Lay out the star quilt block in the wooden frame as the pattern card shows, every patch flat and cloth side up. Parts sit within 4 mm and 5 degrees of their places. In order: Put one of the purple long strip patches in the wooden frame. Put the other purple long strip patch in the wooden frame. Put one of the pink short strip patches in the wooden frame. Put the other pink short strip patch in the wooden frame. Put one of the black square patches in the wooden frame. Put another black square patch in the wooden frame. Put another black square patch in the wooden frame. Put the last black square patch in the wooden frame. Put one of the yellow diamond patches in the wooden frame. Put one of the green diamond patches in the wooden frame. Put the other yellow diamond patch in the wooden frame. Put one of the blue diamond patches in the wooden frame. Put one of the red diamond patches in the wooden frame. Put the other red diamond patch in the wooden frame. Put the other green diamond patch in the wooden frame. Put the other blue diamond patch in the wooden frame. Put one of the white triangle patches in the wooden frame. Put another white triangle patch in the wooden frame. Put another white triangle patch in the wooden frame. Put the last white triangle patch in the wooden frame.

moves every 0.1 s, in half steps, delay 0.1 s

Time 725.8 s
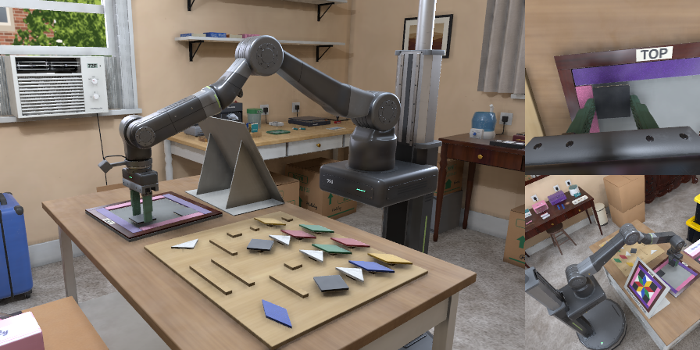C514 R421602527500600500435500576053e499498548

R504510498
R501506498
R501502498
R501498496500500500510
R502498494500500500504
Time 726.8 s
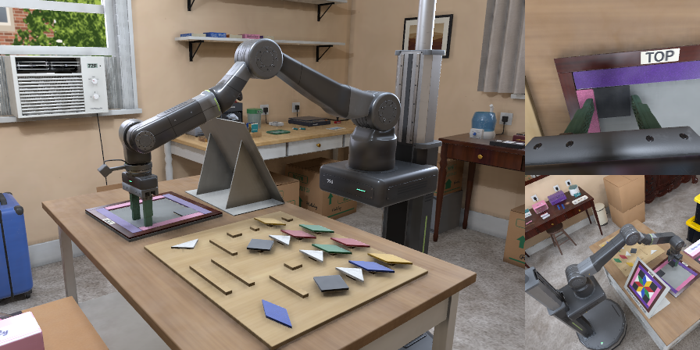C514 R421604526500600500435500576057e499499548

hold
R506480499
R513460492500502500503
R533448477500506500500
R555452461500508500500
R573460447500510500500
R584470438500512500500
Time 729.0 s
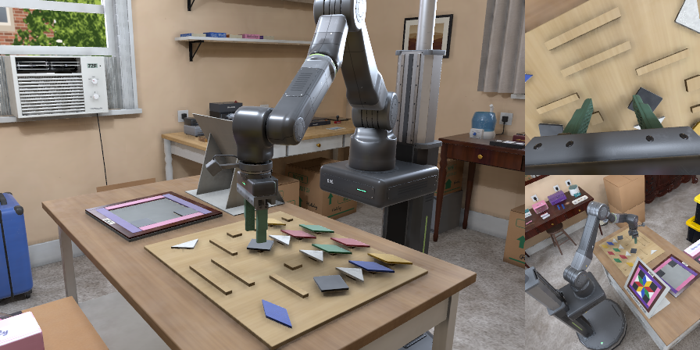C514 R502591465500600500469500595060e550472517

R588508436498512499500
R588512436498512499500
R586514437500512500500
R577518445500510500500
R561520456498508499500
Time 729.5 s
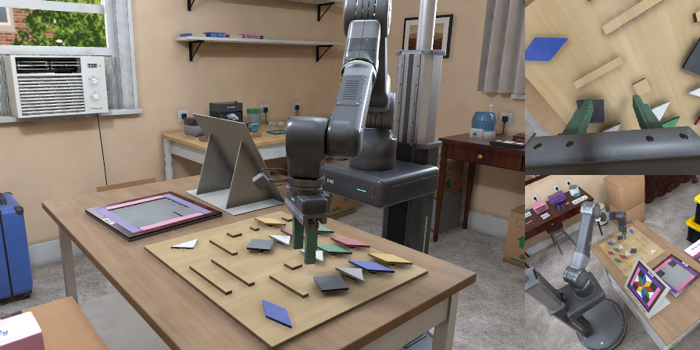C514 R525594447500600501480499598060e563478507

R543518470498506499500
R526514482
R512508494
hold
hold
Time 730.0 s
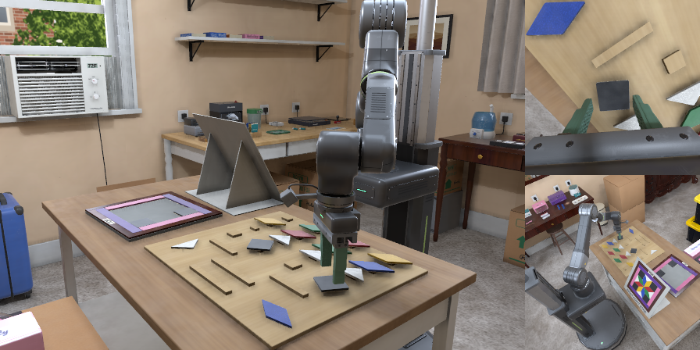C514 R533599441500600500483500599060e566481504

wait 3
R499498504
hold
R500498503500502500500
hold
R500498503
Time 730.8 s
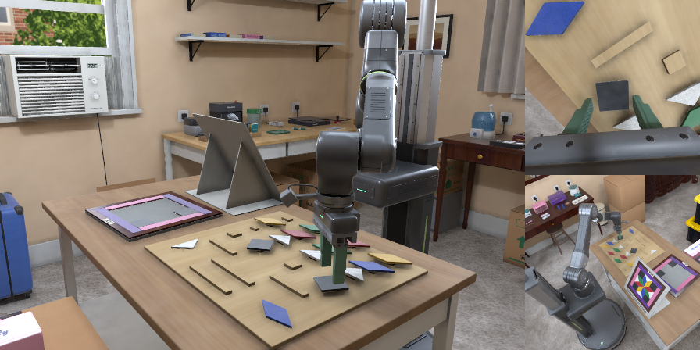C514 R533599441500600500484500599060e566481504

R499506504
R499518504
R500524503
R500520503
R500510503
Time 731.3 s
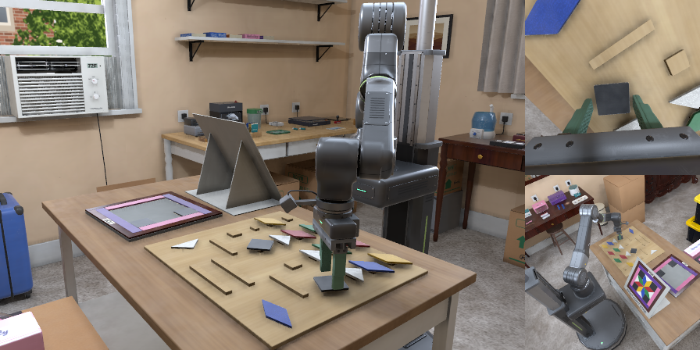C514 R533603441500600501484499599060e566484503

hold
hold
R500498503499500502490
hold
hold
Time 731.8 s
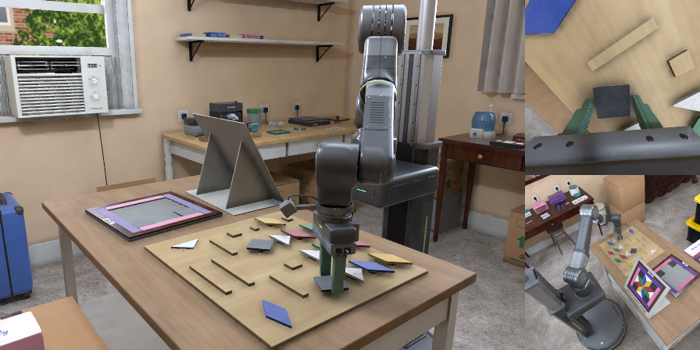C514 R533604441500600500484500599060e566484503

hold
hold
hold
R499494502
R494482508500500500496
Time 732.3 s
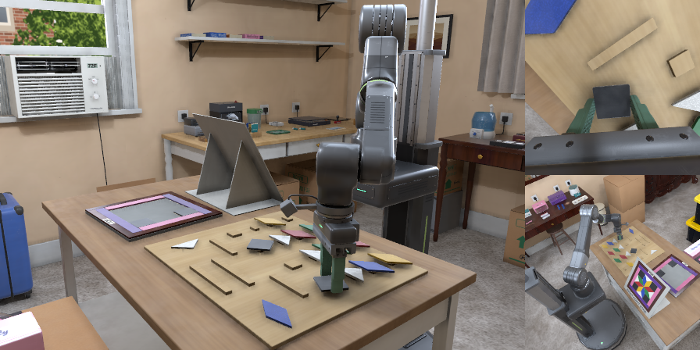C514 R533603441500600500484500599054e566484503

R484468515
R462462534498496499500
R441466551500492500500
R427474563500492500500
R421482568501490498500
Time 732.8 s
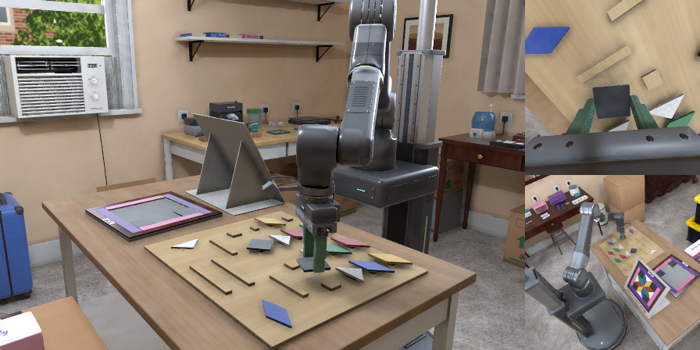C514 R521596451500600500479500598053e559476510

R417486573501490498500
R414490573500490500500
R414492573499490502500
R414494573502490501500
R416494574502490501500
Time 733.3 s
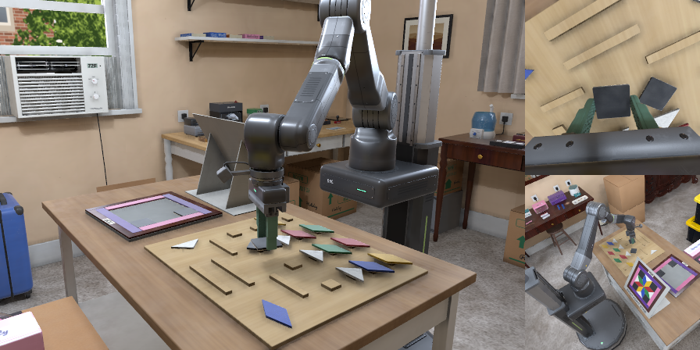C514 R498593470500600500470500595053e545472519

R416496572500490500500
R416496572500490500500
R414498573500490500500
R414498573499490502500
R416498574500490503500
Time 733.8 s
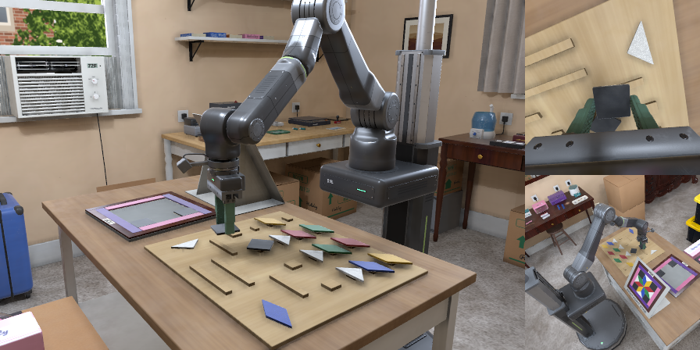C514 R473593491500600500460500592053e531473529

R417500573502490501500
R416502572500490500500
R416502572500490500500
R416500572500490500500
R416502572500490500500
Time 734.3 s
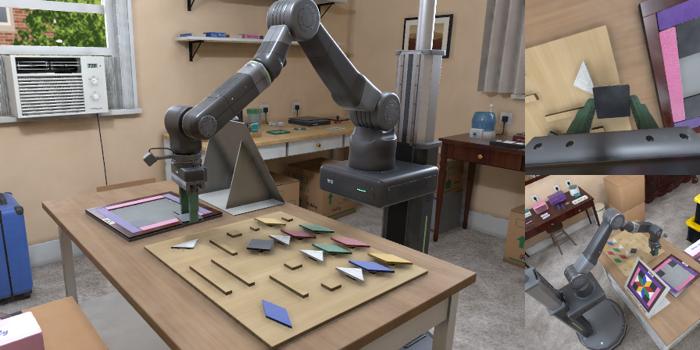C514 R449594511501600500451500587053e518477539

R416504572500490503500
R417504573500490503500
R417504573500490500500
R416506572500490500500
R417506570499490502500
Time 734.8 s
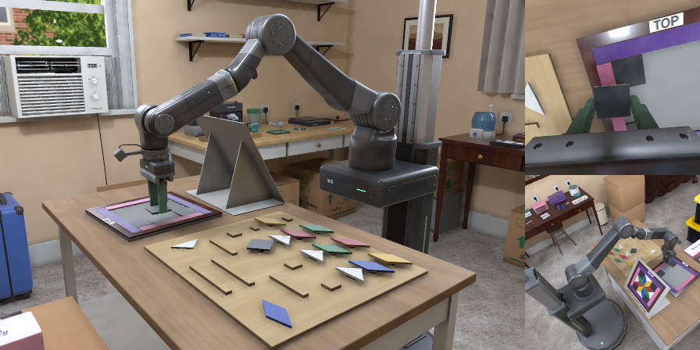C514 R426595530501600500443500582053e504488550

R417508570500490503500
R417510570502490501500
R423512565500490500500
R430514560499492502500
R445516549500494503500
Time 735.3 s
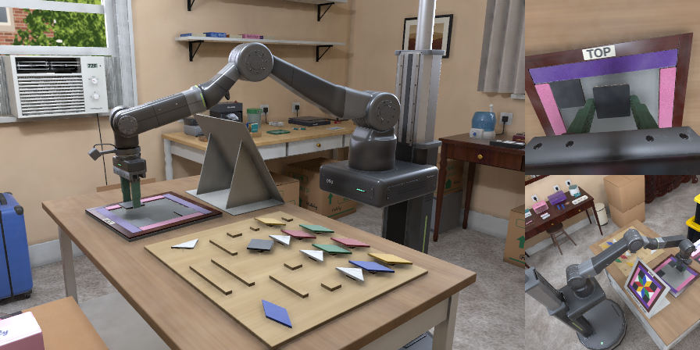C514 R407598546500600500437500577053e492505559

R459516537502494501500
R475512523
R486510512500498500500
R495504506
hold
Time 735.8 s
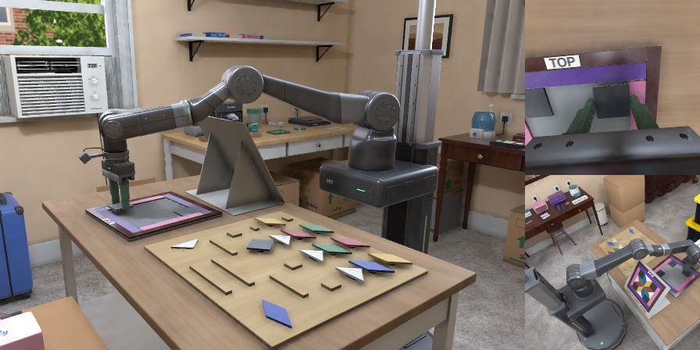C514 R399602552500600500434500575053e488517563

R503498500
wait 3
R504498498
R505498496
hold
hold
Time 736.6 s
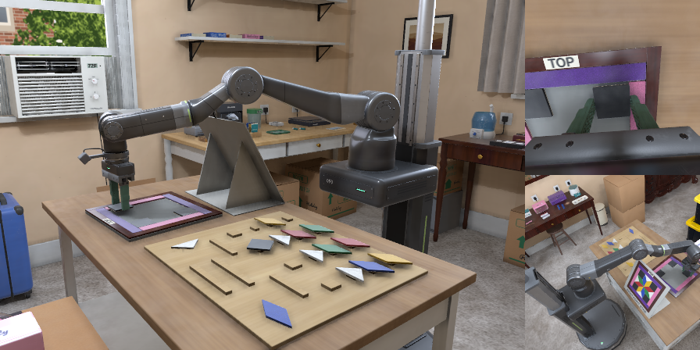C514 R400602552500600500434500575053e488516562

hold
R504502501
R503508500
R503510500
R503506500
R500500500
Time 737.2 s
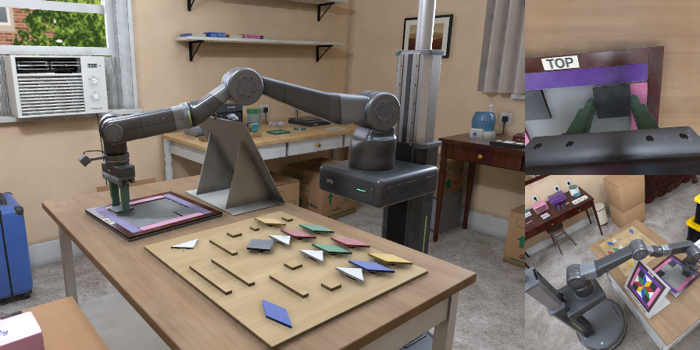C514 R400604552500600500434500575053e488518562

R497498500499500502510
R500498500499500502504
R503498500500500500500
hold
hold
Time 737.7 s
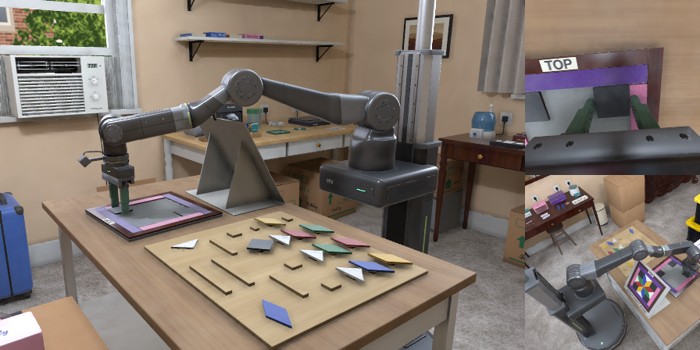C514 R399604552500600500434500575057e487519562

hold
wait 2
R504480498
R510460493500502500503
R532448481500510500500
R553450470500516500500
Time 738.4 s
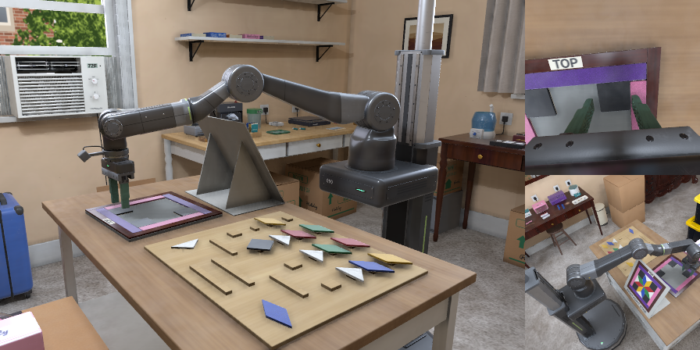C514 R402598550500600500437500577057e489511562

R571456456500520500500
R583470447500522500500
R590480445500522500500
R590486445500522500500
R591488443500522500500
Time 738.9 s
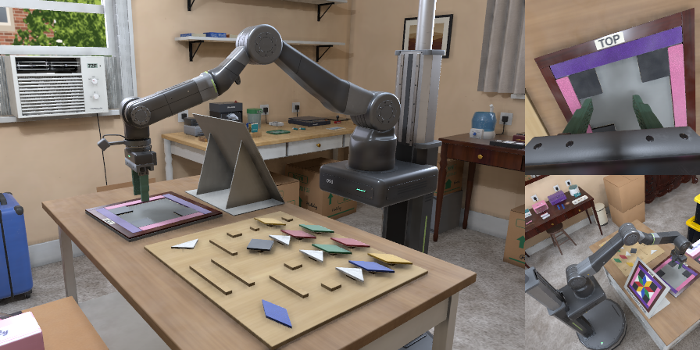C514 R423591537500600500453500588061e502487555

R591492443501522498500
R591494443501524498500
R591498443500524500500
R592498445500522500500
R591498446500522500500
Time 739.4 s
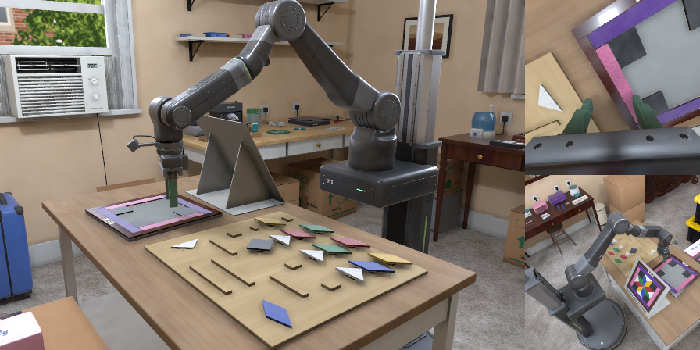C514 R447590521500600500474500596061e516474546

R590500445500522500500
R591502443500522500500
R591502443498522499500
R590502445498522499500
R590506445500522500500
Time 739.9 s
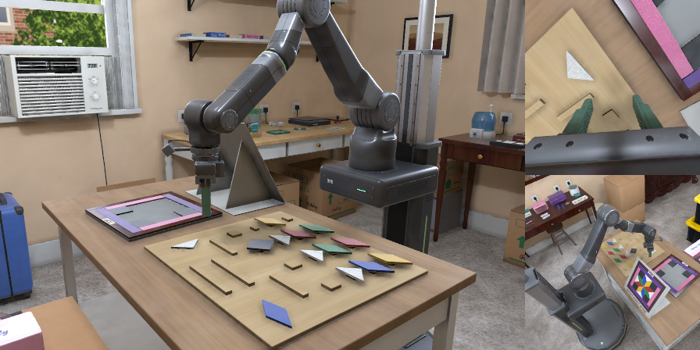C514 R471591506500600500494500600061e529467538

R590510445500524500500
R587512445500524500500
R585514447500522497500
R576518452498518499500
R562522464500516500500
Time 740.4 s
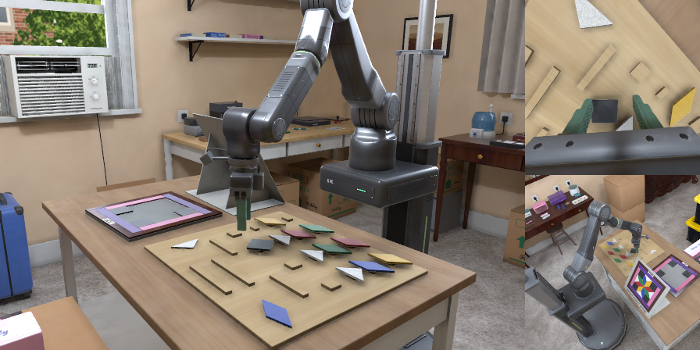C514 R494595491500600500515500599061e541466528

R544520475500512500500
R526516485498508499500
R512508494
hold
R500498503500500500500
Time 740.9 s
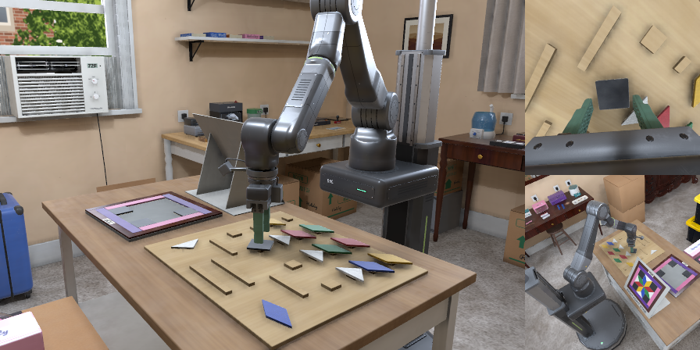C514 R501598487500600500522500598061e544467524

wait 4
R499500504
hold
R498498503
R499498502
hold
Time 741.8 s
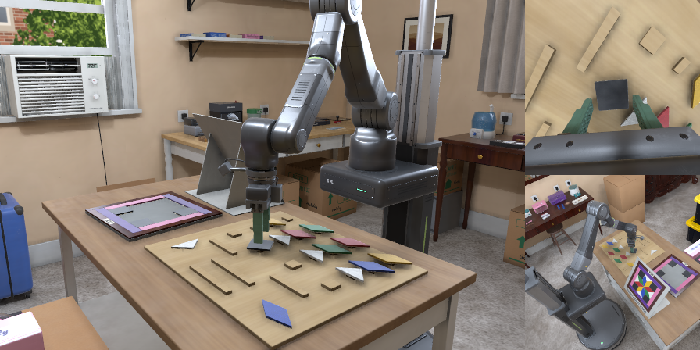C514 R500598487500600500522500598061e544468525

hold
R500512503
R500524503
R500524503
R500516503
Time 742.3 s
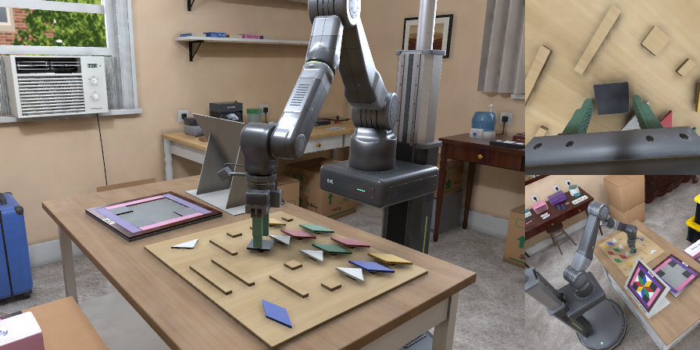C514 R500603487500600500522500598061e543470523

hold
hold
R502498501500500500490
hold
hold
hold
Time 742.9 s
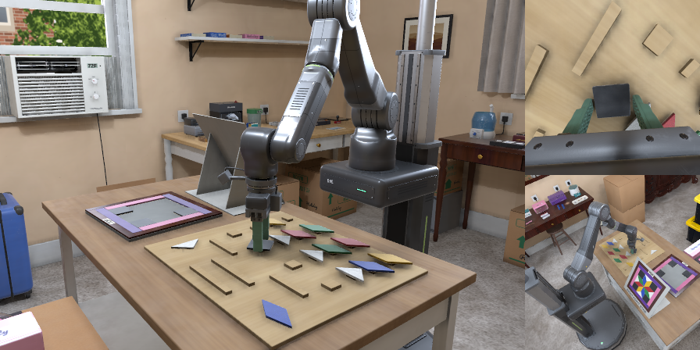C514 R500604487500600500522500598060e542471522

hold
hold
R499496502500500500496
R495482506
R489466514500502500500
R475460533500506500500
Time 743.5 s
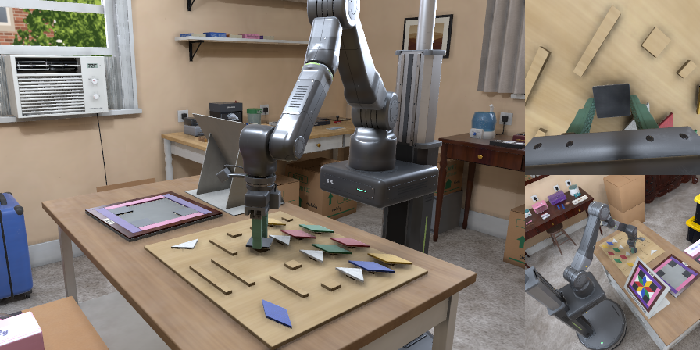C514 R499600488500600500522500597053e543469524

R459464551500510500500
R445474566500514500500
R436480574500516500500
R432488579500516500500
R432492579500516500500
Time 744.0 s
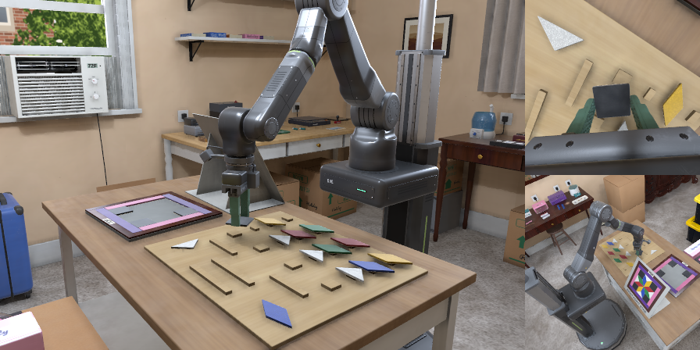C514 R482594508501600500536500593053e534464536

R434494578500516500500
R434494578500516503500
R432498579500516503500
R434500580500516500500
R434502580500518500500
